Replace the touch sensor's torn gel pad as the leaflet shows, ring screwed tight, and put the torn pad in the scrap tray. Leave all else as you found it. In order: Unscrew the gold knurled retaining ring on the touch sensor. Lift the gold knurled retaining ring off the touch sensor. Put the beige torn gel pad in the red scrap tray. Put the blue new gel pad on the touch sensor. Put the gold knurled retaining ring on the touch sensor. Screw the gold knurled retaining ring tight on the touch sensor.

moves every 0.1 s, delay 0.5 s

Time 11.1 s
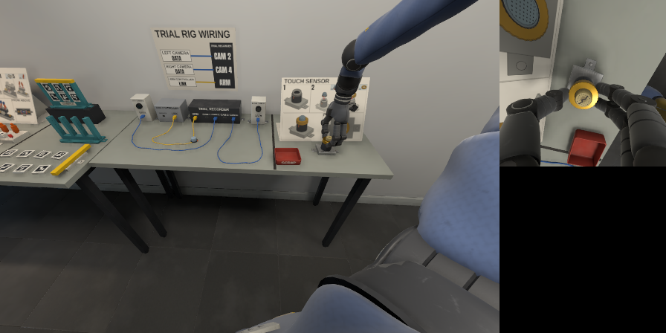C542 R588622427501600500528500404042t500467676i515531677m485531678e612465341

R500499497501451500500i500486497m500486496
R499499497500452500500e491501506
R499499497500452500500e503505504
R500499497500457501500e514508502
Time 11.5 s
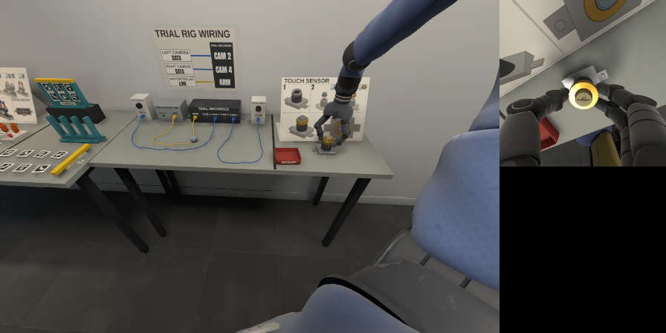C542 R588622427500600500588500453042t500467676i515531677m485531678e601459342

R500499498500464501500t500516495i500487497m500486496e524512501
R500499498500478501500t500507499i500494499m500494499e526514501
R500499498500493500500t500499500i500501500m500501500e522513501
R499499498500504500500t500498500i500502500m500502500e522515502
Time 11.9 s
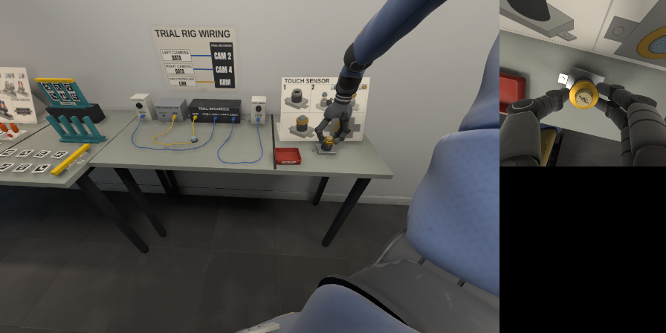C542 R588622427500600500597500525042t500468676i515532678m485532678e593455343

R499499498500511500500t500498500i500503500m500503500e527518501
R499499499500520500500t500497500i500503500m500503500e534523501
R499499499499529500500t500495500i500505500m500505500
R500498499499536500500i500505500m500504500
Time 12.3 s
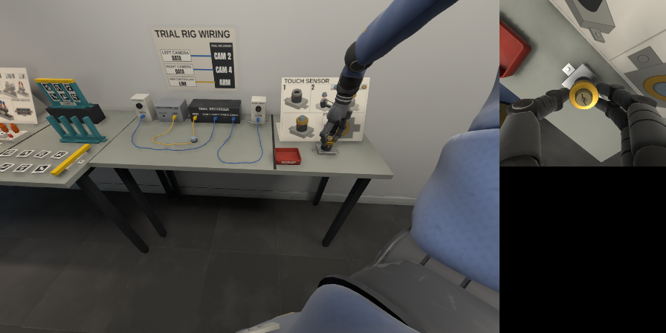C542 R588622427499600500577500564043t500467677i515532678m485532678e600458342

R499497500500543500500t500497500i500502500
R499498500500549500500
R499498499500550500500
R500498500500550499500
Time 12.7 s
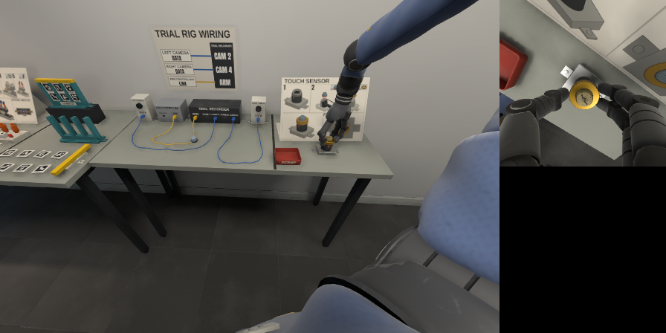C542 R588622427499600501586500551048t500464677i515536678m485535678e612464340

R500498500499550499500
R499498499499550500500
R499498499500550500500
R500498499500550500500
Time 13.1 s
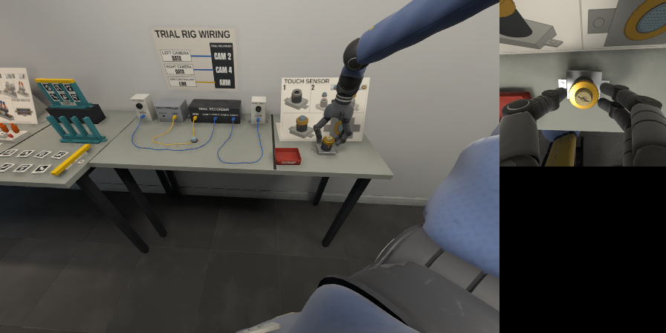C542 R588622427499600501598501480056t500460677i515539678m485539678e621471339

R500498499500547500500
R500498499500543500500e506513504
R500499498499544500500
R499498499499547500500
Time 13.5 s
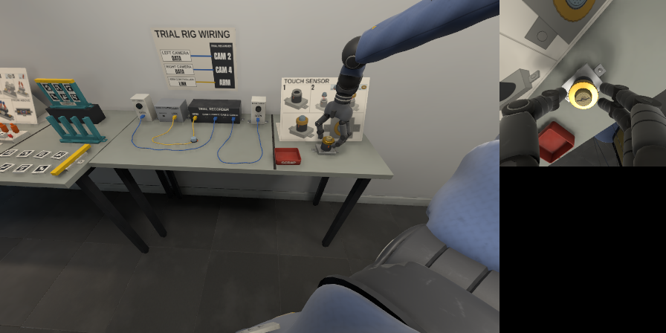C542 R588622427500600500557500418056t500460677i515539678m485539678e629478339

R500498499500549500500
R500498499500550500500
R500498498499550500500
R500498498499548500500
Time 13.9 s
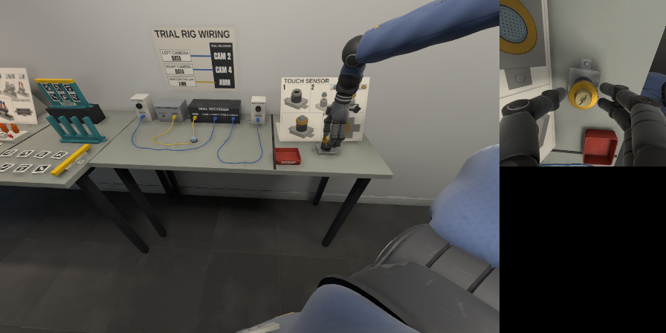C542 R588622427500600501491501400056t500460677i515539678m485539678e634484339

R499498498499548500500
R499499498499548500500
R500499498500548500500
R500498498500548500500
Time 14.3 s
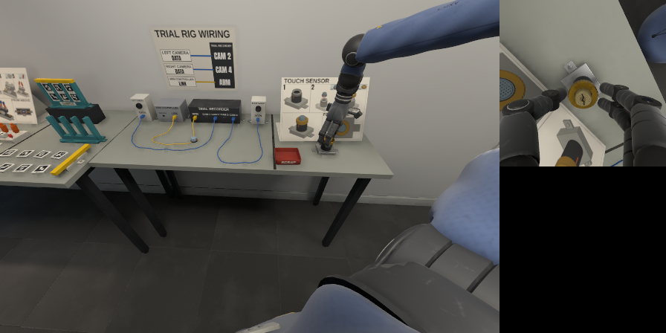C542 R588622427500600500425500434056t500460677i515539678m485539678e639491339

R499498498499548500500t500502500i500499500m500498500
R499498498499543500500t500510500i500490500m500490500
R499498499500536500500t500512500i500489500m500488500e497497502
R499498499500523500500t500506500i500489500m500489500e493489501
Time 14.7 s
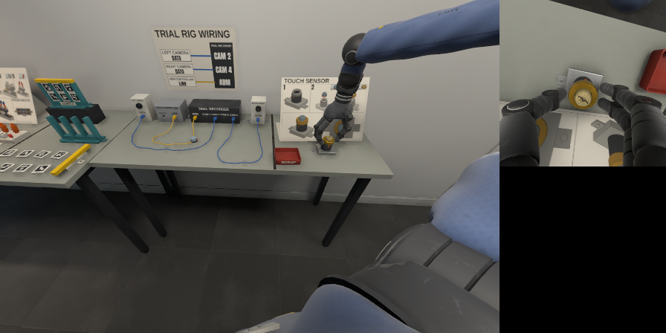C542 R588622427500600499400500501056t500460677i515539678m485539678e643498340

Rt500504498i500499499m500499499
R499498498500499500500t500512496i500495498m500494498
R500498498500497500500t500520493i500490496m500489496
Ri500488497m500488496
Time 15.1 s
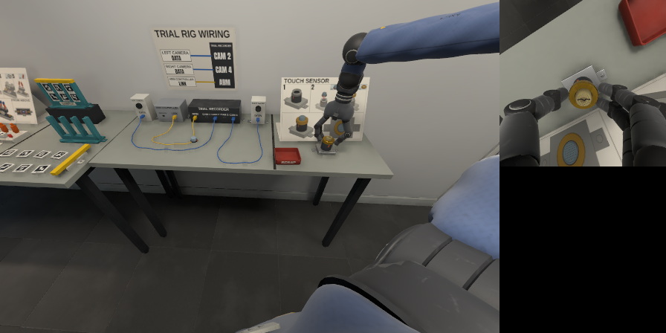C542 R588622427500600499422500563046t500465677i515534678m485534678e646503340

R499497499500499500500t500520494i500485496m500485496
hold
hold
R499497499501484500500t500519495i500487497
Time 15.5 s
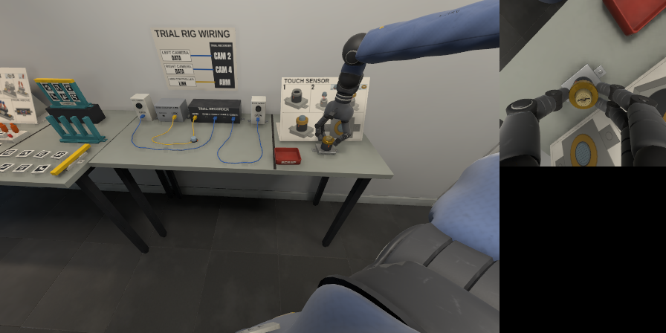C542 R588622427500600499431500572043t500467676i515533678m485532678e644500340

R498497500501468500500t500517495i500488497m500488497
R498497500500458500500t500516496i500489498
R499497500500453499500t500515496i500491498m500490498
R499497499501450500500t500514496m500491498
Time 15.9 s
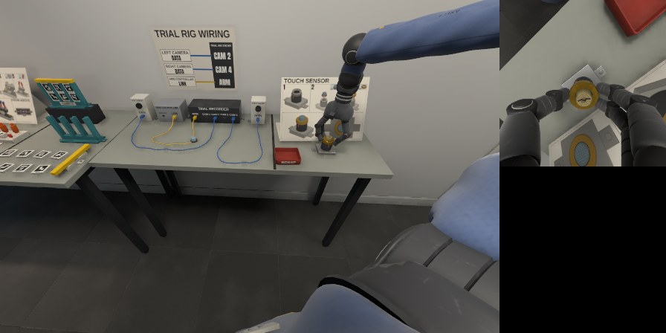C542 R588622427500600499430501571042t500467676i515532678m485532678e644499340

R499497499501450500500i500492498
R499498499501451500500m500492498
R498498499500451500500
R498497499500451500500t500513497
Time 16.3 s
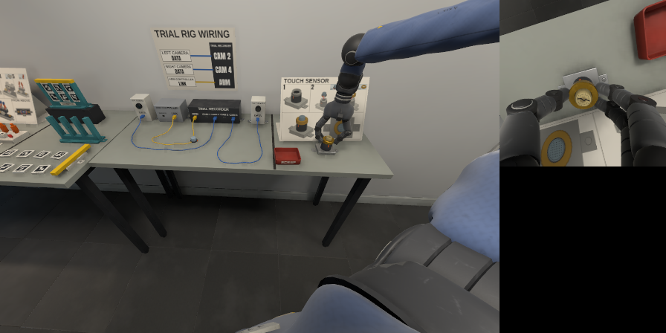C542 R588622427500600499405500530042t500466677i515531678m485531678e642496340

R498498499501451500500
R498498499501451500500
R498497499500451500500
R498498499500450500500e483484503
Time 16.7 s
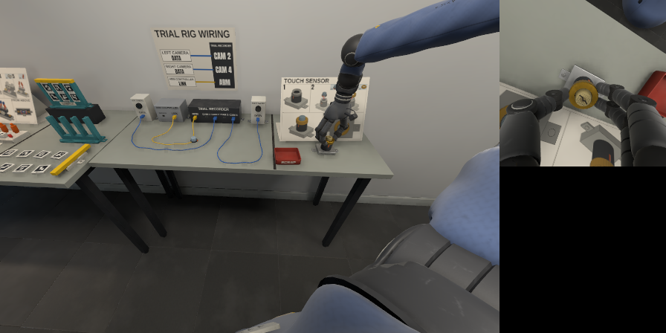C542 R588622427501600500406500465042t500466676i515532678m485531678e637489340

R498498498501449500500
R498498498501449500500
R498498498500448501500
R498498498500448501500
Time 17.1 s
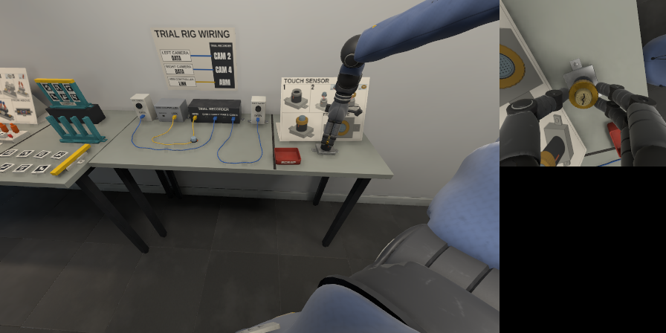C542 R588622427501600500463500407043t500466677i515532678m485531678e631482340

R499498497501448500500
R499498497501449500500e478486504
R499498497500449500500
R499498497500448500500
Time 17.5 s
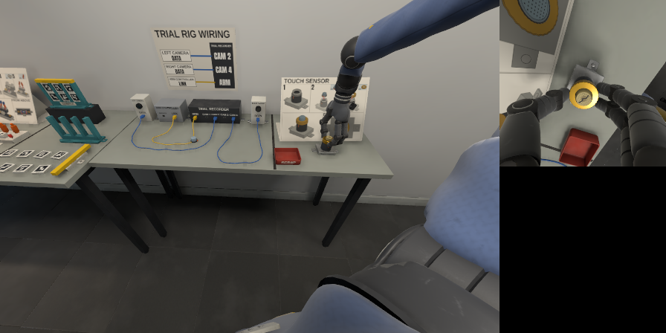C542 R587622428501600500538500408043t500467677i515533678m485532678e624474340

R499498498501448501500
R500498497500448501500
R500498497500452500500e487497505
R499498498500460500500e509508503
